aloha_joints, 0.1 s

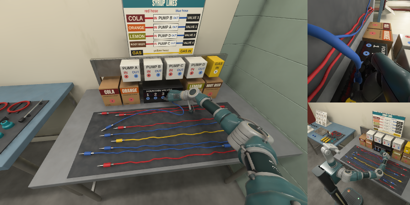R joints 62 38 -63 56 115 -36 -122, 772 -200 44, 80 0 -60, 0 100 1, 18, tips 18 23 107, 17 68 108, 6 44 66, -10 41 59, -22 40 53. Torso joints 598. Base. Head -6 41. Camera 137 -11 567, 75 -8 -66, -10 -99 0
[1.079, 0.662, -1.106, 0.969, 2.003, -0.634, -2.131, 0.19, 0.018, 0.023, 0.107, 0.017, 0.068, 0.108, 0.006, 0.044, 0.066, -0.010, 0.041, 0.059, -0.022, 0.040, 0.053, 0.598, 0.000, 0.000, 0.000, -0.104, 0.716]

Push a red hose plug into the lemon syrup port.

[1.079, 0.670, -1.108, 0.982, 2.000, -0.631, -2.121, 0.18, 0.017, 0.024, 0.107, 0.017, 0.069, 0.108, 0.006, 0.044, 0.072, -0.010, 0.040, 0.064, -0.021, 0.039, 0.057, 0.598, 0.000, 0.000, 0.000, -0.104, 0.717]
